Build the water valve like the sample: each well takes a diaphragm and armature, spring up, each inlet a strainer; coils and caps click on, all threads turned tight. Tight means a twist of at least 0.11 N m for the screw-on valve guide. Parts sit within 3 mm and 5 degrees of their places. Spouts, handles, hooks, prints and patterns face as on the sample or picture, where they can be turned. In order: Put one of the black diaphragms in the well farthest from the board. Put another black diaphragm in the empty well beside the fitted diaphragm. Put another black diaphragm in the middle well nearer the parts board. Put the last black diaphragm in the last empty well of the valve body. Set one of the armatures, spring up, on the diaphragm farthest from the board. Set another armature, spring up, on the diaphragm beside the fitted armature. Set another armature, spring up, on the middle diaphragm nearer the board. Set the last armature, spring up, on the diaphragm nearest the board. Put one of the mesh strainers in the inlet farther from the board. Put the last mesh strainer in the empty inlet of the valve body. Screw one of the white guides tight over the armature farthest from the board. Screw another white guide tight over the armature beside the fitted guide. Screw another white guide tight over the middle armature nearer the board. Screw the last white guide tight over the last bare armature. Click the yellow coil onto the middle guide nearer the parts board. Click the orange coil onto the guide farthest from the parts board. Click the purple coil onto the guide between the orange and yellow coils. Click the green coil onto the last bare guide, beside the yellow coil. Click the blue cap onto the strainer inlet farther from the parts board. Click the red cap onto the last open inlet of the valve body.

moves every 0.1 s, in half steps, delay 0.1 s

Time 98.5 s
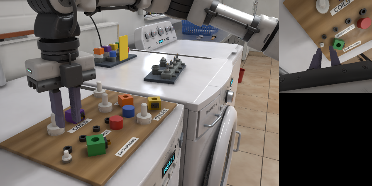C522 R468558355500600500573500568023e526502424

R497522491499504501500
R499516501
hold
R500500500
hold
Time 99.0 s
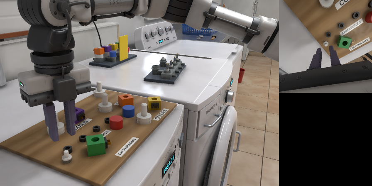C522 R467562351500600500575500566023e525504421

R500502500
R503514500
R503526500
R503538500
R500540500
R500534500
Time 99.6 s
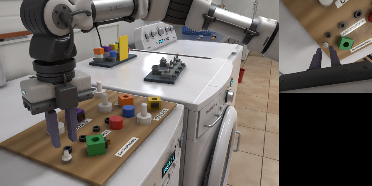C522 R467567351500600500575500566023e524506422

R500522500500500500477
R500512500
R500506500
hold
hold
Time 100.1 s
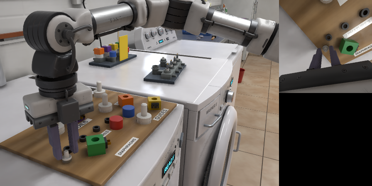C522 R467572351500600500575500566023e524509422

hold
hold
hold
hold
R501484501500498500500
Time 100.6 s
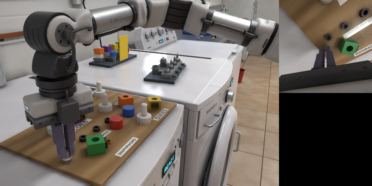C522 R467572351500600500575500566007e524509422

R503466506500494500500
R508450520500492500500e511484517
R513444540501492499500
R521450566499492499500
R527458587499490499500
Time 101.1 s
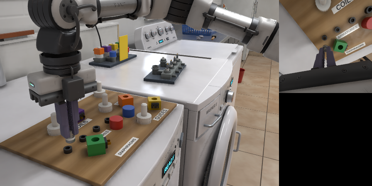C522 R469562357500600500572500570008e526505426

R535474601500490500500
R538484607501490499500
R538492610501490499500
R536498611500490497500
R539500612499492499500
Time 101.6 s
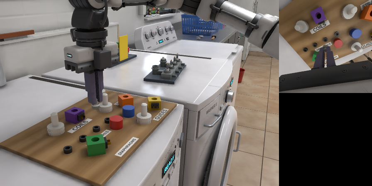C522 R478557384500600500565500576007e539501447

R539500612499492499500
R538500610500490500500
R538500610501490499500e570514563
R538500610501490499500
R536500611500490500500
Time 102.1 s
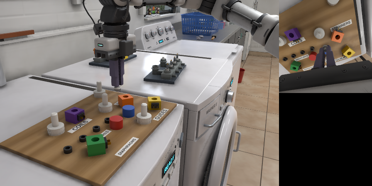C522 R488556413500600500558500581007e558502466

R536500611500490500500
R538500610500492500500
R538502610501492499500
R539502612501490499500
R536500611500490500500
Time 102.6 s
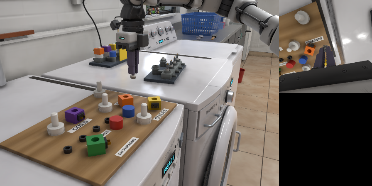C522 R497557439500600500552500585007e578505478

R536498611500490500500
R538500610500490500500
R538500610500490500500
R538500610501492499500
R536500611501492499500
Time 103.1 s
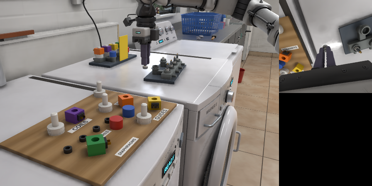C522 R507556471500600499543501590007e595509484

R536502609500490500500
R535504604501490501500
R530504587501490501500e524516505
R522506564501492499500e513518505
R513514537501492499500e504516504
